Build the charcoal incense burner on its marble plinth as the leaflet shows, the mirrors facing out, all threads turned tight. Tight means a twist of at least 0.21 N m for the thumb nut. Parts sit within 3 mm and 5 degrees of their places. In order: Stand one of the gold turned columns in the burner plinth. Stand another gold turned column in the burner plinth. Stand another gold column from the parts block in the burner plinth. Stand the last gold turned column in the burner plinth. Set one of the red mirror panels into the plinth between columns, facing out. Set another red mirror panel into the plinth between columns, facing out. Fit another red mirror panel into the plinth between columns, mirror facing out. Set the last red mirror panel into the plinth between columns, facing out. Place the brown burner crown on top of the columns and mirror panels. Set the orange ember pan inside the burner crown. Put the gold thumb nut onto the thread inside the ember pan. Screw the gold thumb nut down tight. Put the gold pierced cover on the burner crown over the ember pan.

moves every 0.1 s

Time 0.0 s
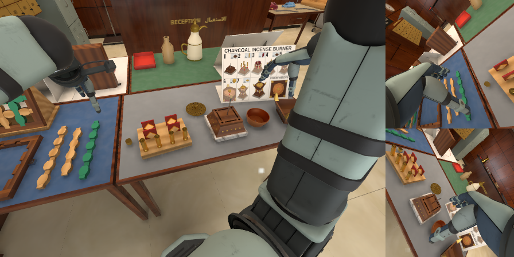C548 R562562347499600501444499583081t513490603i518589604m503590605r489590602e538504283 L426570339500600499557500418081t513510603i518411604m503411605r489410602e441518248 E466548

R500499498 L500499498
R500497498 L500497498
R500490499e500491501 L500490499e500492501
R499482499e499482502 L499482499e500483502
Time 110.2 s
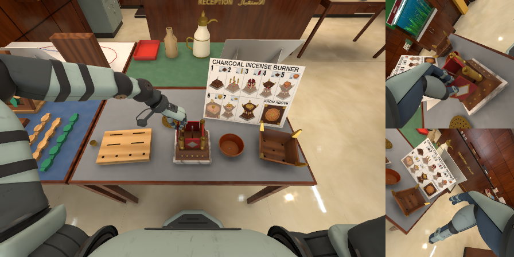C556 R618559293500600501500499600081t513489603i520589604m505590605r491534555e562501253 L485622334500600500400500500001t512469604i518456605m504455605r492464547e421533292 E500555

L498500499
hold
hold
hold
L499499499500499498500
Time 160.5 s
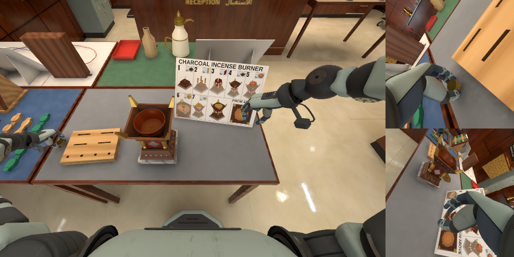C556 R549596324501600500414501551026t513520604i520558605m506558605r492534555e570505261 L341660336500600500500500400020t513478604i521445605m505445605r492466551e380576265 E500555

L501497499
L501487499r500500498
L502475499
L510462499500502500500
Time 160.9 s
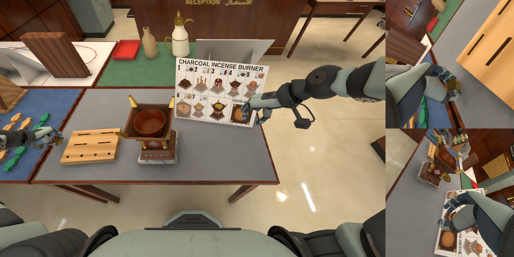C556 R549596324501600500414501551026t513520604i520558605m506558605r492534555e570505261 L342654336500600500500500400020t512478604i521445606m505445605r492466549e379573263 E500555

L519454497500505500500r500499498e492479477
L534456497500508500500
L548464497499510500500
L557469497499511501500
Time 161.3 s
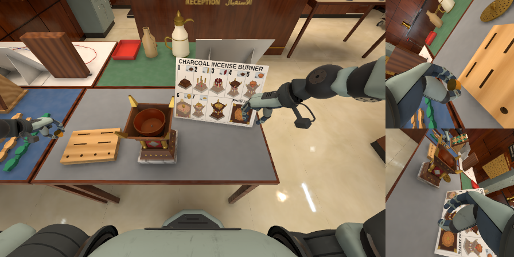C556 R549596324501600500414501551026t513520604i520558605m506558605r492534555e570505261 L358637336500600500488500401020t512478604i521445606m505445605r492465548e376566252 E500555

L559471497500512501500i497512496r500499499
L560472497500513500500
L560473498499514499500
L560472498499514500500
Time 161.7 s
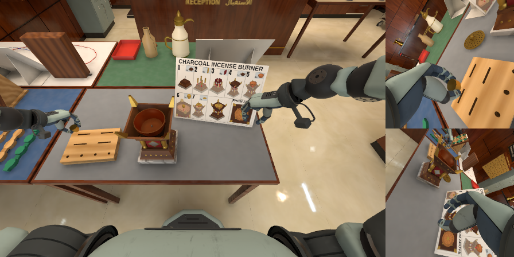C556 R549596324501600500414501551026t513520604i520558605m506558605r492534555e570505261 L383626336500600500469500405020t512478604i520444605m504445605r492464547e375567247 E500555

L560472498500514500500
L560473498500514499500
L559473497500515499500
L559473498500515500500e507478516
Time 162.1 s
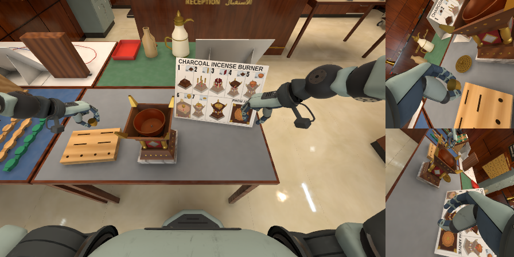C556 R549596324501600500414501551026t513520604i520558605m506558605r492534555e570505261 L405616335500600500452500412020t512478604i520444605m504445605r492464547e376560250 E500555

L560473498500514500500
L561474498500514500500
L560473498500513499500
L560473497500513499500
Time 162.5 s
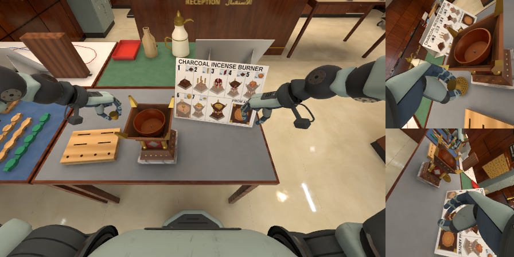C556 R549597324501600500414501551026t513520604i520558605m506558605r492534555e570505261 L433604335500600500434500425020t512478604i520444605m504445605r492464547e381549258 E500555

L560473497500512500500
L560479497500512500500
L559488498500511499500
L544510499500508499500
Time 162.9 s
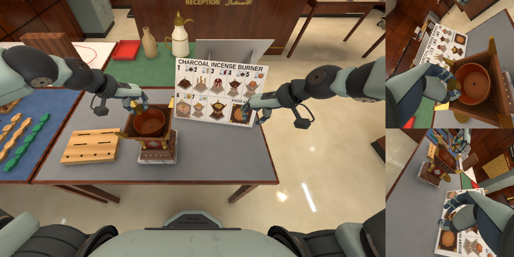C556 R549597324501600500414501551026t513520604i520558605m506558605r492534555e569505261 L457597334500600500422500437020t512478604i520444605m504445605r492464547e391537268 E500555

L522534499e507511521
L506539499
L499528499
L499514498
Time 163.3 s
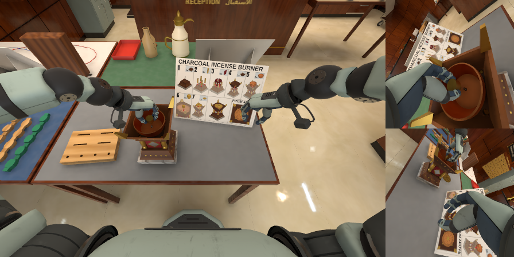C556 R549596324501600500414501551026t513520604i520558605m506558605r492534555e570505261 L461611334500600500421500438020t512478604i520444605m504445605r492464547e393541274 E500555

L500505498
hold
hold
hold
hold
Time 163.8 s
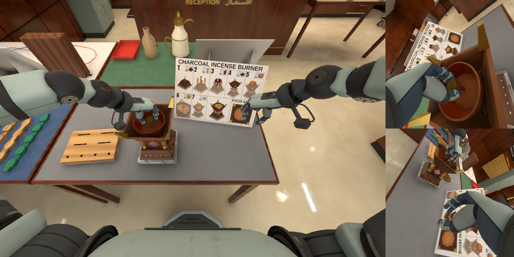C556 R549596324501600500414501551026t513520604i520558605m506558605r492534555e570505261 L460612334500600500421500438020t512478604i520444605m504445605r492464547e392542274 E500555

L499499499
L499499499m501508497r500499500
hold
L500499499
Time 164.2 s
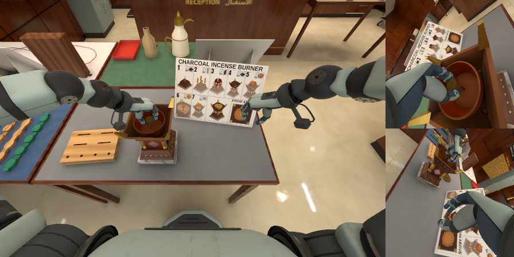C556 R549596324501600500414501551026t513520604i520558605m506558605r492534555e570505261 L460612334500600500421500438020t512478604i520444605m505445605r492464547e392542274 E500555

hold
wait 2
L501501497
L501503496
L501504496
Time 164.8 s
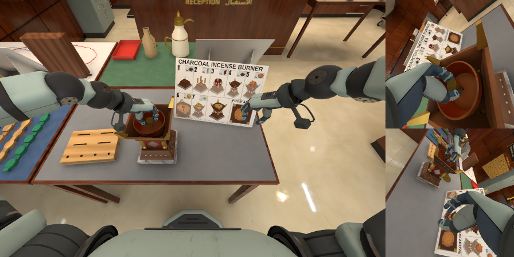C556 R549596324501600500414501551026t513520604i520558605m506558605r492534555e570505261 L460613334500600500421500438020t512478604i520445605m506445605r492463547e392543274 E500555

L500504497500501500500
L500504498
L500504499
L501504499
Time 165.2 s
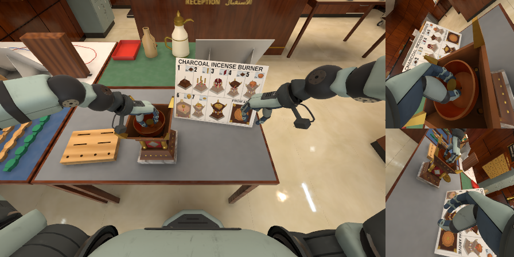C556 R549596324501600500414501551026t513520604i520558605m506558605r492534555e570505261 L460614333500600500421500439020t512478604i520445605m506445605r492463547e392543275 E500555

L500505499
L500497499
hold
hold
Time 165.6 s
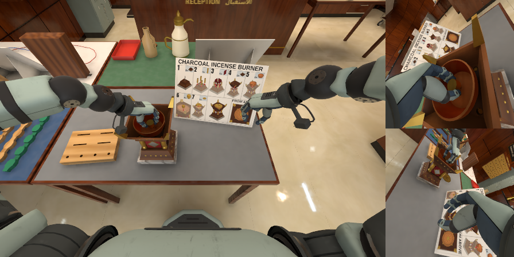C556 R549597324501600499414501551026t513520604i520558605m506558605r492534555e570505260 L460615333500600499421500439021t512477604i520444606m506444605r492463547e392543274 E500555

hold
hold
hold
hold
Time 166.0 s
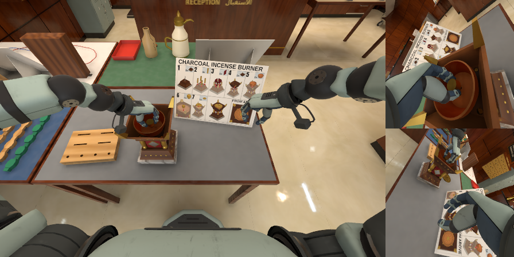C556 R549596324501600500414501551026t513520604i520558605m506558605r492534555e570505261 L460614333500600500421500439021t512477604i520444605m506444605r492463547e392543275 E500555

hold
hold
hold
hold
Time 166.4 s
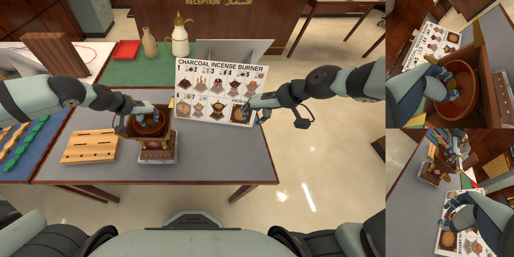C556 R549597324501600500414501551026t513520604i520558605m506558605r492534555e570505261 L460614333500600500421500439021t512477604i520444605m506444605r492463547e392543275 E500555

hold
hold
hold
L500500499
L500501499
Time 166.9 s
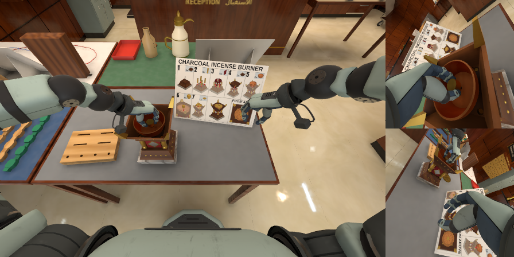C556 R549596324501600500414501551026t513520604i520558605m506558605r492534555e570505261 L460615333500600500421500439021t512477604i520444605m506444605r492463547e392543275 E500555

L500503499
L500503499
L500503499t503480493i498514495
hold
L500499499
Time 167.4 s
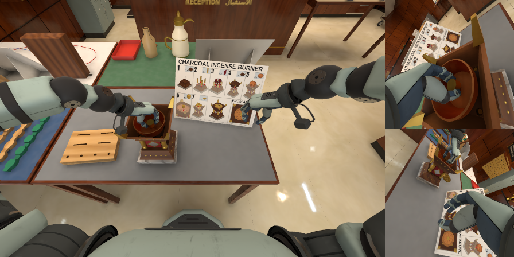C556 R549596324501600500414501551026t513520604i520558605m506558605r492534555e570505261 L460616334500600500421500439020t512478604i520445605m506444605r492463547e392544275 E500555

hold
hold
hold
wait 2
L500498499500513500500
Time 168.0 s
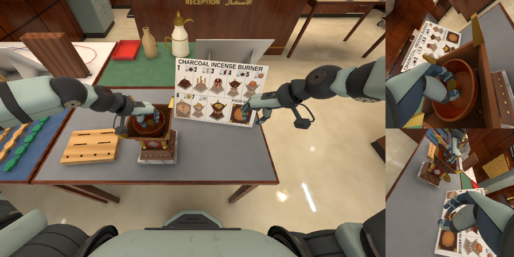C556 R549597324501600500414501551026t513520604i520558605m506558605r492534555e570505261 L460616334500600500421500439021t513478604i520445605m506444605r492463547e392544275 E500555

L501498499500527501500
L501498499500541501500
L501498499500550500500
L501499499500555500500
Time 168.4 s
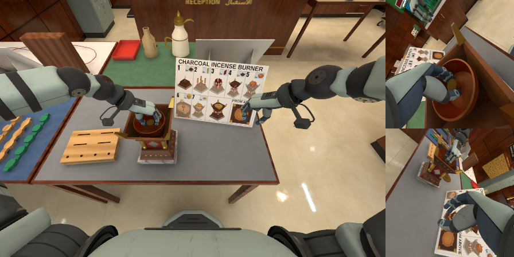C556 R549596324501600500414501551026t513520604i520558605m506558605r492534555e570505261 L460616334500600500401500489021t513478604i520444605m506445605r492463547e398542280 E500555

L501499498500555500500
L501499498500555500500
L501499498500555501500
L501499498500556501500
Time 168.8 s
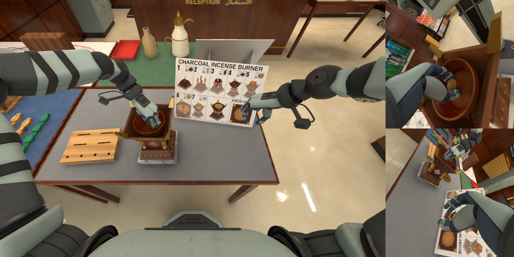C556 R549597324501600500414501551026t513520604i520558605m506558605r492534555e570505260 L460615334500600500423500564020t514478604i520444605m506445605r492463547e420535292 E500555

L501500498500554500500t501485496i498510497m499506498
L501500498500546500500t500495499i499503499m500502499
L500500498500535501500t499500500i500499500m500499500
L500500499500520501500t499500500
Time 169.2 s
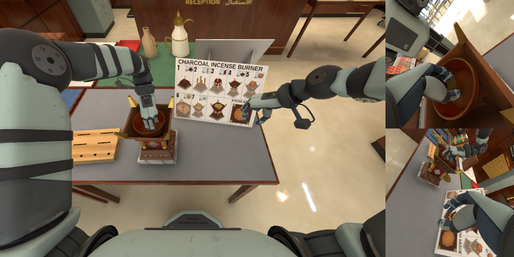C556 R549597324501600500414501551026t513520604i520558605m506558605r492534555e569505260 L460615334500600500480500598022t515479605i520443605m506445605r492463547e445531297 E500555

Lt499500500i500499500m500498500
Lt499501500
Lt499503500i500498500m500497500
Lt499506499i500494500m500494500r500501502
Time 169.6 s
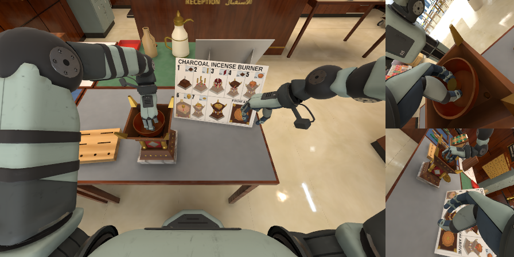C556 R549597324501600500414501551026t513520604i520558605m506558605r492534555e569505261 L460615334500600500486500599025t514480605i520442605m506443605r492463547e447531297 E500555

Lt499505500i500494500r500502505
Lt499503500i500497500r500503505
L499500498r500502506
hold
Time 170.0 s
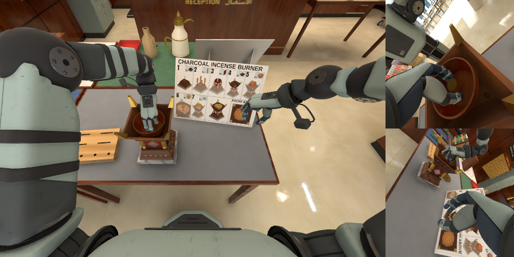C556 R549597324501600500414501551026t513520604i520558605m506558605r492534555e569505261 L460616334499600500486500599036t513485605i520436605m506437605r492466552e447531297 E500555

Lr500500503
Lt500499500
hold
L500499498500493500500
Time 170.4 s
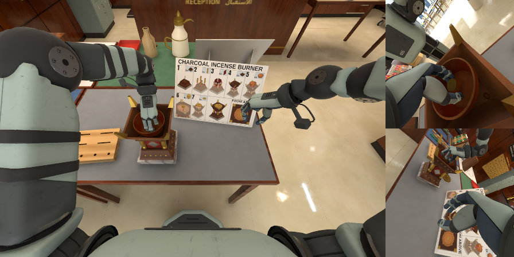C556 R549597324501600500414501551026t513520604i520558605m506558605r492534555e569505260 L460616333499600500485500599035t513485605i520437605m506437605r492466555e447531297 E500555

L500498497500480499500
L499498498501465499500
L498498499501454500500
L498499499500446500500e436507485
